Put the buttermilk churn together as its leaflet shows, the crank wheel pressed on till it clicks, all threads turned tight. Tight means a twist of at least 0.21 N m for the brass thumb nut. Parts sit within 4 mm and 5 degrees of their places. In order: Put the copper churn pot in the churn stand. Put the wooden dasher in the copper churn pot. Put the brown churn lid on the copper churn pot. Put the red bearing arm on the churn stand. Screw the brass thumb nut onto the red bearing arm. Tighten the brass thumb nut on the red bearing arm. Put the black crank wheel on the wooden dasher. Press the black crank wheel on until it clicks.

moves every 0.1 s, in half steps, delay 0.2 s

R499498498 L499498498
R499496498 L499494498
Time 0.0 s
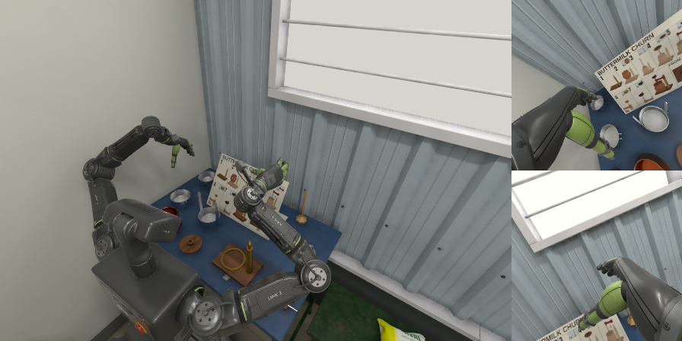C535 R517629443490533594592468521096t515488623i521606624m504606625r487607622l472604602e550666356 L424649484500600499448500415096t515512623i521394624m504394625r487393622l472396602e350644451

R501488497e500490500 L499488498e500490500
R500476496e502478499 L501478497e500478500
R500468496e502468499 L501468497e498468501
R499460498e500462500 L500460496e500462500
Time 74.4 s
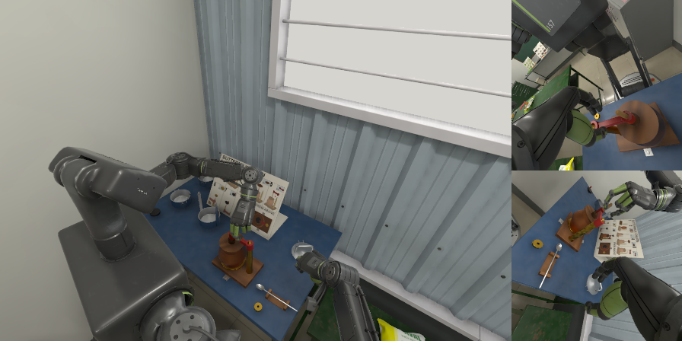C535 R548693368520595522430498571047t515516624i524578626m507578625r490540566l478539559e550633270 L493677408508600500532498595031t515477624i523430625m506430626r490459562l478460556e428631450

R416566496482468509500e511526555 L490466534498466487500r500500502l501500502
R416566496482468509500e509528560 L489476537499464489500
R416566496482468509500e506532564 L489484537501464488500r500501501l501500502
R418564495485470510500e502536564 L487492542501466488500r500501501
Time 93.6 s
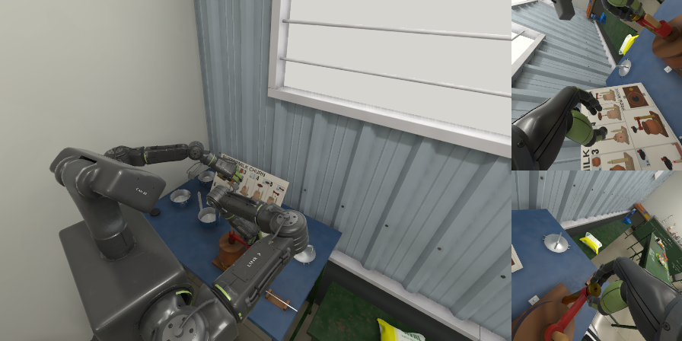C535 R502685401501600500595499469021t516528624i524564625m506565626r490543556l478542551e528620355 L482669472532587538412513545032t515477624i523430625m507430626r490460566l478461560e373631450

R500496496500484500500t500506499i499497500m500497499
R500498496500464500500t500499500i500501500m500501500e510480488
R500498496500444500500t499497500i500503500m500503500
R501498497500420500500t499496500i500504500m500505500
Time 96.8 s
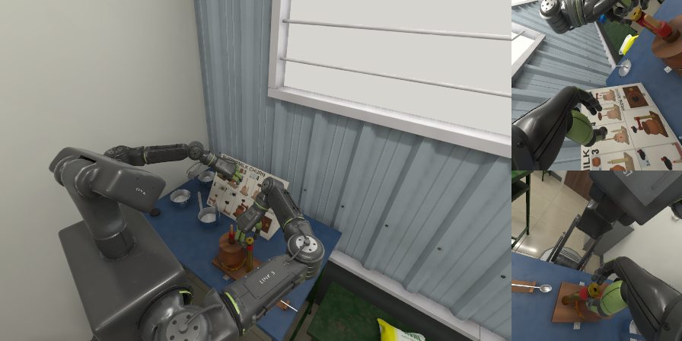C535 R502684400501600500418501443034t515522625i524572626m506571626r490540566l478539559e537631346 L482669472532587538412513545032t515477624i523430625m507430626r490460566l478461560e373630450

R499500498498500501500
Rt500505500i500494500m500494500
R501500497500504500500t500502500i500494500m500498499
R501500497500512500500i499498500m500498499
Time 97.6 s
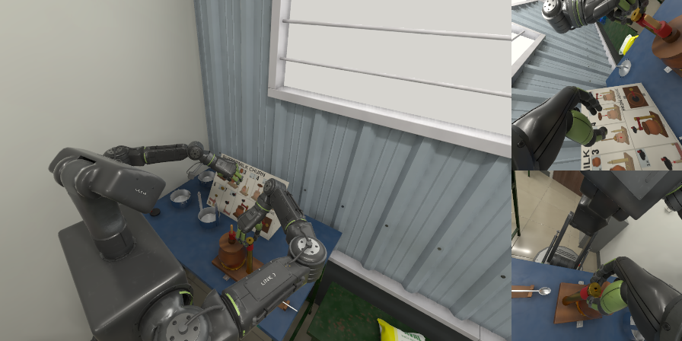C535 R502685401501600499409500458023t515528624i524565626m506566626r490540565l479539558e539631343 L482669472532587538412513545032t515477624i523430625m507430626r490460566l478461560e373631450

R501498497502590499500i498489497r500500497l500500498
R501498497502600499500r500500497l500500498e540486423
R501496497502602499500t501518495r500500497l500500498
R502496499502600499500e525458437 Le503504501
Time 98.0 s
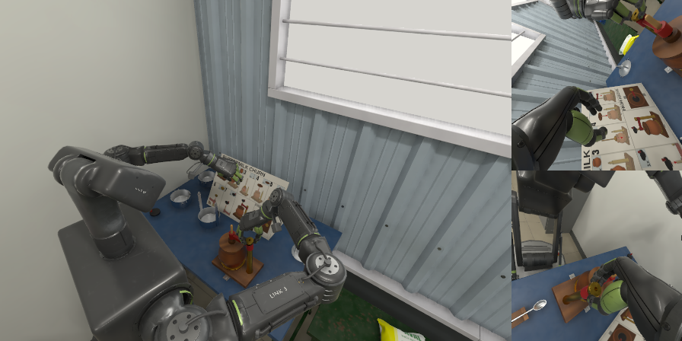C535 R502685400501600499402502522021t516529624i524565626m506566626r490540561l479539555e548630327 L482669472532587538412513545032t515477624i523430625m507430626r490460566l478461560e373630450

R502496499503586501500r500501497l500501498e514438455
R502496499503572501500
R502496499502564499500
R502496499502562499500t501519494r499501498l500501499e490442503
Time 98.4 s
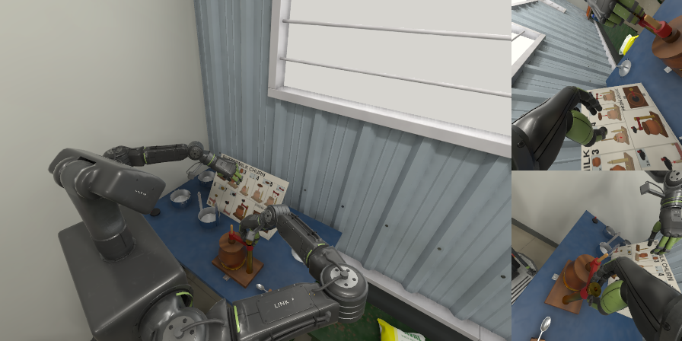C535 R502685400501600499435501576022t515528624i524565626m506565625r491541558l479540553e551619317 L482669472532587538412513545032t515477624i523430625m507430626r490460566l478461560e373631450

R501496497500560500500
R501498497500560500500
R501498497500564500500t500516495i499491497m500492497r500502499l500501499
R501498497500574500500
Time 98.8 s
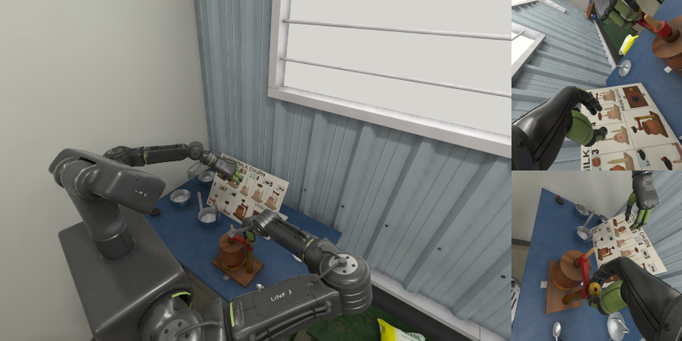C535 R502685400501600499475501597022t516528624i524565626m506565625r490542556l478541552e550611318 L482669472532587538412513545032t515477624i523430625m507430626r490460566l478461560e373631450

R501498497502584499500
R501498497502594499500t501517495m500491497e476510565
R501498497500600500500t501518494i498490497m500491496
R501498497499604498500t501519494m500490496e456508588
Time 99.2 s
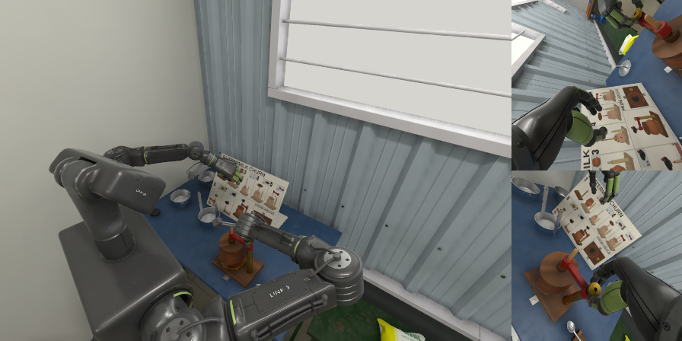C535 R502685401500600500536500593022t515528624i524564625m506565626r490543556l478542551e548614327 L482669472532587538412513545032t515477624i523430625m507430626r490460566l478461560e373631450

R501498497499604498500
R500498496499592498500e453514572
R500498496500576500500
R500498496500548500500
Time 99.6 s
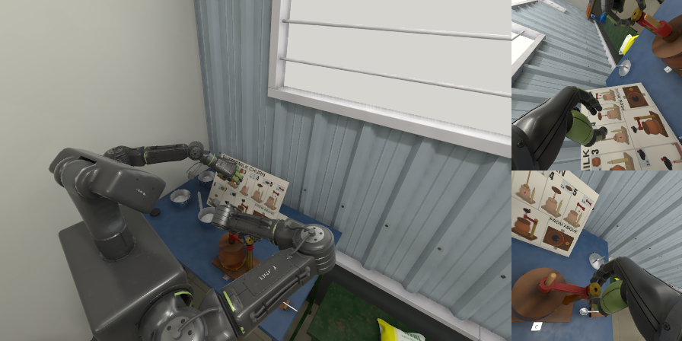C535 R502685401501600500590499545022t515528624i524564625m506565625r490543556l478542551e538617344 L482669472532587538412513545032t515477624i523430625m507430626r490460566l478461560e373631450

hold
hold
hold
R500498496500494500500t501512497i499494498m500494498
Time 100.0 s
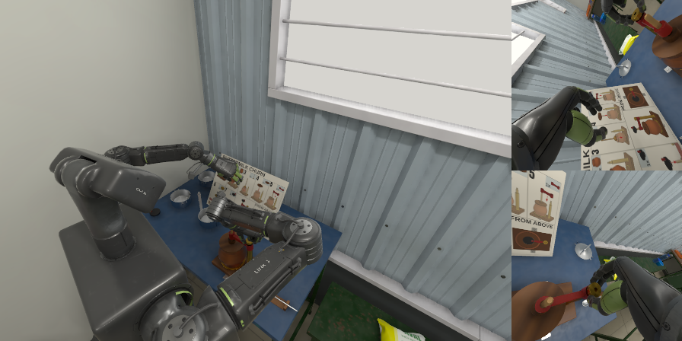C535 R502685401501600500597499525022t515528624i524564625m506565625r490543556l478542551e535619348 L482669472532587538412513545032t515477624i523430625m507430626r490460566l478461560e373631450

R500496496500484500500t500502500i500499500m500499500
R500496496500464500500t500498500i500502500m500502500
R501498497500444500500t499496500i500503500m500504500e524482466
R501498497500422500500t499495500i500506500m500506500r500499501l500499501
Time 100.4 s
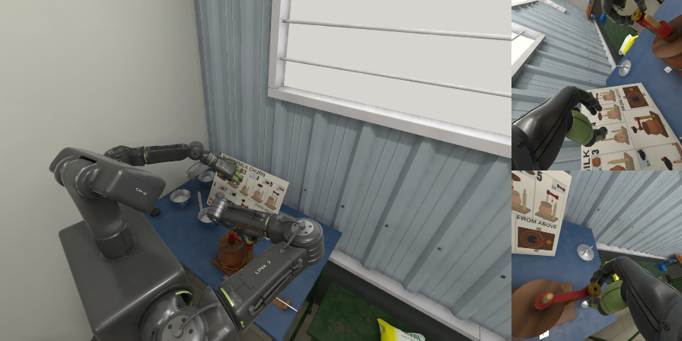C535 R502685401501600499593499538024t516526625i524566626m506566626r490543556l478542551e537618345 L482669472532587538412513545032t515477624i523430625m507430626r490460566l478461560e373631450

R501498497500404500500t499495500m500505500r500499502
R500498496501396502500t500498500i499503500r500498506l501498505e547488413
R500496496501396502500r500499504l501499503
R501496497501404502500r500497504l501499506
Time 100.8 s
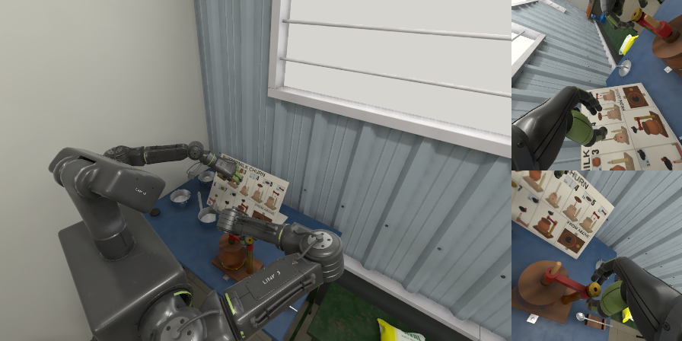C535 R502685400501600499549501587035t515521624i524571626m506572626r490542558l478541553e546615330 L482669472532587538412513545032t515477624i523430625m507430626r490460566l478461560e373631450

R499496498501410502500m500499500r500499505e512472452
R499498498501422502500l500499504
R500496500501434502500r500501503
R502496499501442502500
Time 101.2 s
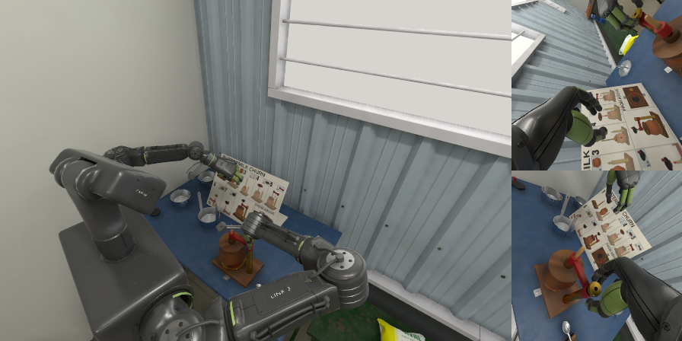C535 R502685400501600499484502599035t515522624i523571626m506571626r490540565l479539559e549610319 L482669472532587538412513545032t515477624i523430625m507430626r490460566l478461560e373631450

R502496499502446499500
R503498496502444499500e513554494
R501498497500438500500e517592494
R500500496501434502500e508604507
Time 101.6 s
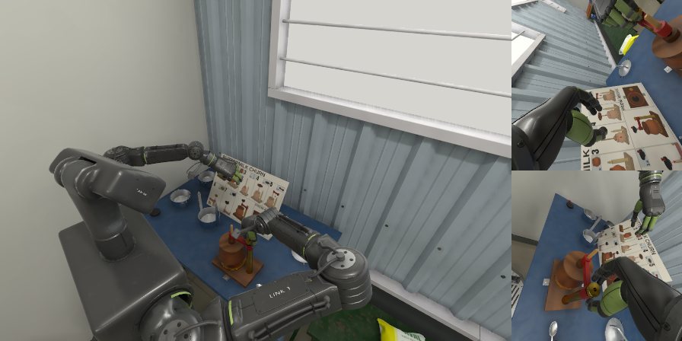C535 R502685401502600499445502583034t515522624i523571626m506571626r490540566l478539559e550613318 L482669472532587538412513545032t515477624i523430625m507430626r490460566l478461560e373631450

R500500496500426500500
R500500496500412500500
R499498498500402500500
R499500498500396500500
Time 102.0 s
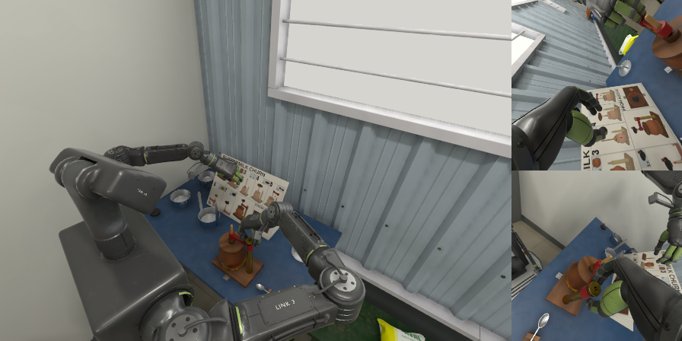C535 R502685400501600499409501541034t515522624i523571626m506571626r490540566l478539559e550629323 L482669472532587538412513545032t515477624i523430625m507430626r490460566l478461560e373631450

R498500496500394500500
R498498496500394500500e446492586
R500498496499396498500e441478589
R501498497501396497500 Le503502501
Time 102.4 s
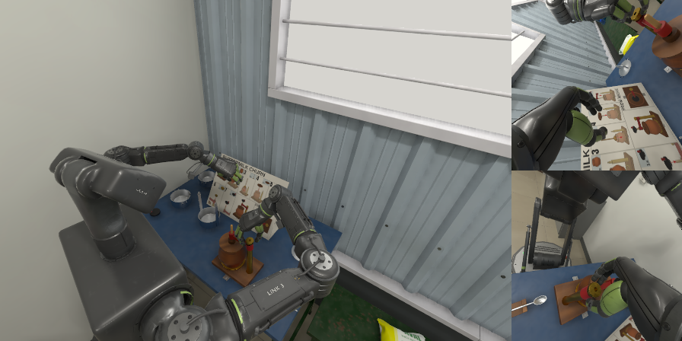C535 R502685400500600499407499464034t515522624i523571626m506571626r490540566l478539559e541633341 L482669472532587538412513545032t515477624i523430625m507430626r490460566l478461560e373630450

R501500497501402497500
R501496497501416497500e454476547
R503500496499440498500
R503496496499470498500
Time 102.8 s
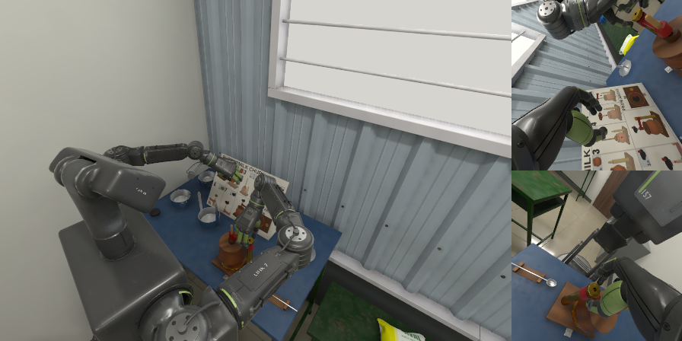C535 R502685401500600499453500412034t515522624i523571626m506571626r490540566l478539559e530628354 L482669472532587538412513545032t515477624i523430625m507430626r490460566l478461560e373631450

hold
hold
hold
hold
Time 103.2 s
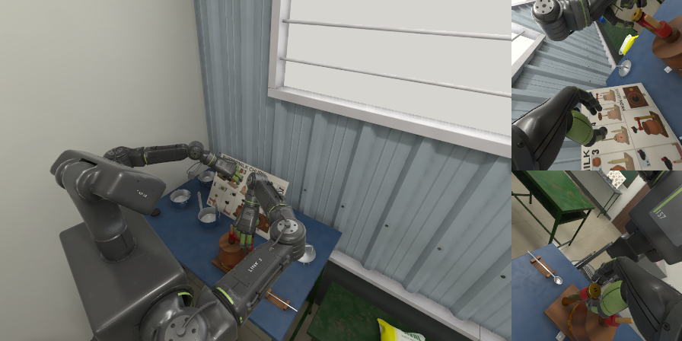C535 R502685400501600499465499406034t515522624i523571626m506571626r490540566l478539559e528627355 L482669472532587538412513545032t515477624i523430625m507430626r490460566l478461560e374631450

hold
R499500498
R499500498
hold
hold
